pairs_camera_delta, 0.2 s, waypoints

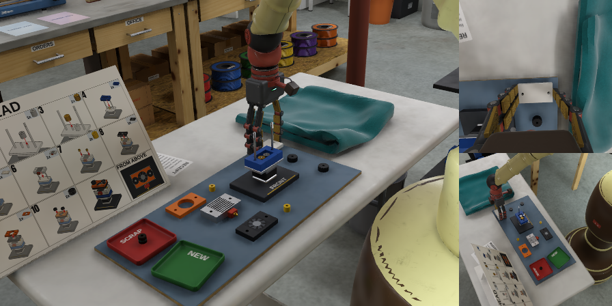R 93 -24 1303, 6 88 48, 66 -39 64, 77. Camera 631, -6 -88 -47

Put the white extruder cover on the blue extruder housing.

position x=+0 y=-18 z=-10 rotation rx=-0.2 ry=+0.0 rz=+0.2 grip=-6
